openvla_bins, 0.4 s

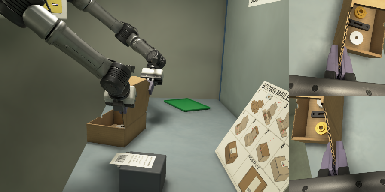R -71 39 1039, 7 52 85, 99 8 -13, 2. L 20 -25 1332, -20 83 -52, -97 -10 22, 2. Base. Camera 1253, 2 -98 -22

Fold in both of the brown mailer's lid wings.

117 127 131 126 183 142 0 118 127 129 130 80 116 0 128 128 128
